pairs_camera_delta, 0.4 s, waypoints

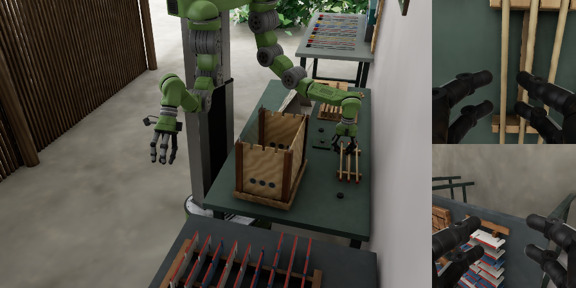R -183 53 1298, -13 99 -2, 25 5 97, 46, tips 18 -31 147, 18 31 147, -18 31 147, -18 -31 147. L 599 28 1785, 4 84 54, 96 12 -26, 23, tips 18 20 147, 18 -20 147, -18 -19 146, -18 19 146. Base. Camera 1085, -4 -84 -54

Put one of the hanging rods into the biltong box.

R: position x=+0 y=+0 z=+0 rotation rx=+0.0 ry=+0.0 rz=+0.0 grip=-1 thumb thumb_x=+0 thumb_y=+0 thumb_z=+0 index index_x=+0 index_y=+0 index_z=+0 middle middle_x=+0 middle_y=+0 middle_z=+0 ring ring_x=+0 ring_y=+0 ring_z=+0 | L: position x=+3 y=+42 z=+26 grip=-1 thumb thumb_x=+0 thumb_y=+0 thumb_z=+0 index index_x=+0 index_y=+0 index_z=-1 middle middle_x=+0 middle_y=+0 middle_z=+0 ring ring_x=+0 ring_y=-1 ring_z=+0 | base forward=+0 left=+0 turn_left=+0.0
